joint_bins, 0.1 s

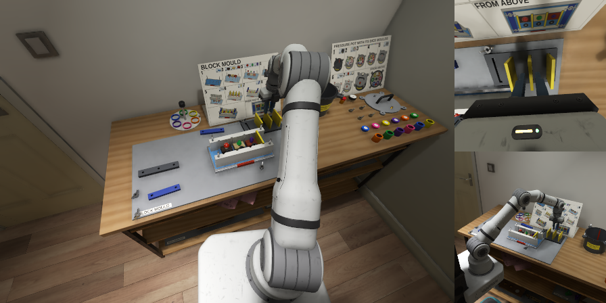R joints 12 47 71 0 62 -24, 710 -135 102, 0 0 -100, 21 -98 0, 20. Torso joints 452. Base. Camera 0 142 678, 63 -6 -77, -10 -99 0

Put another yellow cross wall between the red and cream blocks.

128 128 128 128 128 128 45 128 128 128 128
